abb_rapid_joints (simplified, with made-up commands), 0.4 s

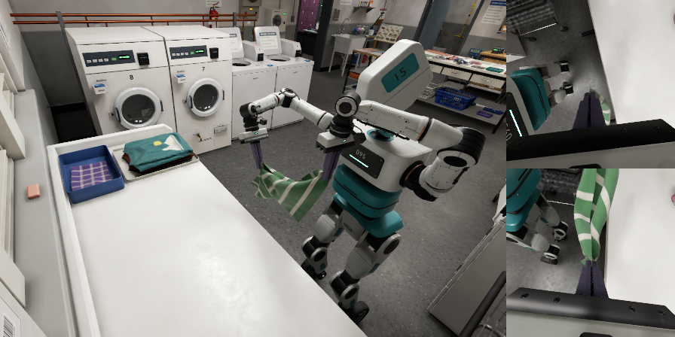R joints 124 65 -119 93 -48 81 -74, 449 -277 1042, -3 50 -86, 99 10 3, 2. L joints 145 19 -113 84 -38 95 148, 398 76 1210, 0 -3 -100, 100 1 0, 3. Torso joints 355. Base. Camera 987 591 1731, -41 -71 -57, -88 46 6
T_ROB_R: MoveAbsJ [124.1,65.2,-119.3,93.4,-47.9,80.6,-73.7], v10, fine, tool0;
T_ROB_R: g_MoveTo 2.2;
T_ROB_L: MoveAbsJ [145.3,19.2,-112.6,84.3,-38.3,94.9,148.0], v10, fine, tool0;
T_ROB_L: g_MoveTo 2.7;
Set_torso [355.0];
Set_base [0.0,0.0,0.0];

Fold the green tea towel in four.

T_ROB_R: MoveAbsJ [133.3,57.0,-119.1,88.6,-53.9,93.2,-68.1], v200, fine, tool0;
T_ROB_R: g_MoveTo 0.0;
T_ROB_L: MoveAbsJ [144.0,25.5,-115.6,94.7,-41.4,87.2,151.9], v150, fine, tool0;
T_ROB_L: g_MoveTo 2.1;
Set_base [0.1,0.0,0.0];
